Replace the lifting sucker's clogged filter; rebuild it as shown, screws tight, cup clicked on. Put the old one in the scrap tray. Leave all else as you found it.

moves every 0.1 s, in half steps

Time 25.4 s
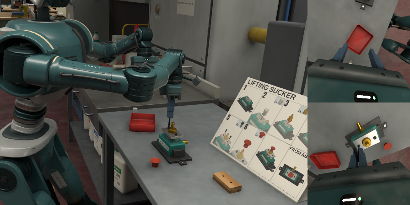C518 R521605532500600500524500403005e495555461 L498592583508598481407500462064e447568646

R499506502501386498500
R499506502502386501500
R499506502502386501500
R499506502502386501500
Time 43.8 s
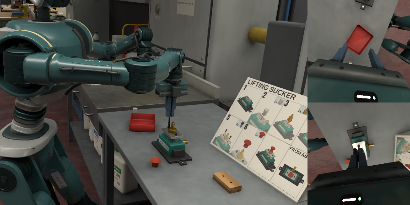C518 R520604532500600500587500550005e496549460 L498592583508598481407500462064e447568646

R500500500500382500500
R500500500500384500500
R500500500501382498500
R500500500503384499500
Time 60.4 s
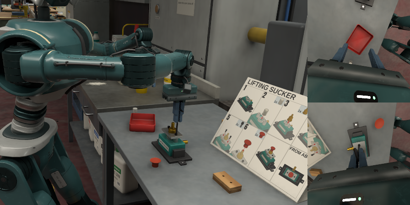C518 R527603517500600500408500462005e495543448 L498592583508598481408500462064e447567646

R500512500
hold
R500508500500490500500
R500508500500450500500
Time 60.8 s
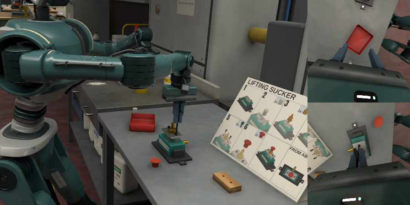C518 R527604517500600499407500464005e495543448 L497592583508598481407500462064e447567646

R500508500500406500500
R500508500500386500500
R500508500500380500500
R500508500500380500500
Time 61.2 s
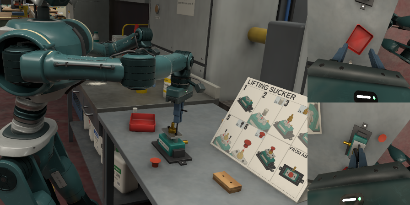C518 R527604517500600500449500414005e495544448 L497592583508598481407500462064e447567646

R500508500500380500500
R500508500500382500500
R501508498500380500500
R499508497501380498500
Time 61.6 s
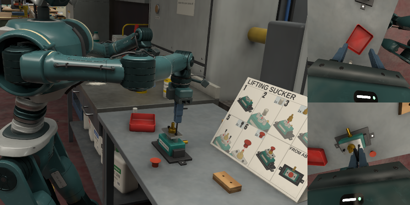C518 R527604517500600500544500410005e495545449 L497592583508598481408500462064e447567646

R499508497499380497500
R501508498498382499500
R500506500500382500500
R500506500501382498500
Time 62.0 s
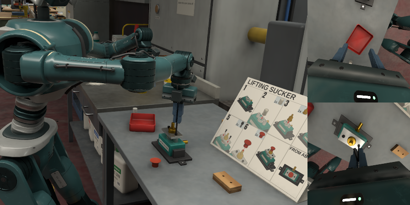C518 R527604517499600500597501477005e495545449 L497592583508598480407500462064e447567646

R501506498501380498500
R501504498501380498500
R501502498501382498500
R501502498499384497500
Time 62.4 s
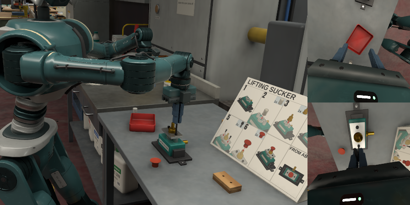C518 R526604517500600500578500563005e495546448 L497592583508598480407500462064e447567646

R501500498499384497500
R501500498499384497500
R501500498501382498500
R501500498501382498500
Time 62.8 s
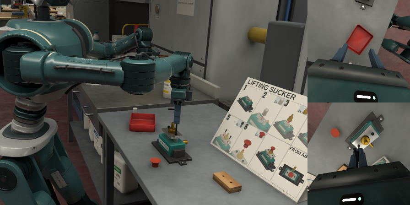C518 R526604517500600500501500600005e495546448 L498592583508598480407500462064e447567646

R501500498499384497500
R503500499499384497500
R503500499498390499500
R503500499500432500500
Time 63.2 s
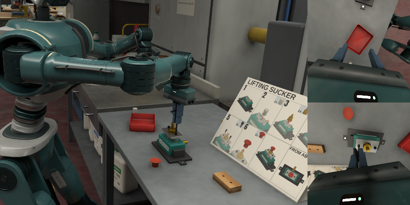C518 R526604517499600500424500566005e495547448 L498592583508598480407500462064e447567646

hold
hold
R501500498499500497500
hold
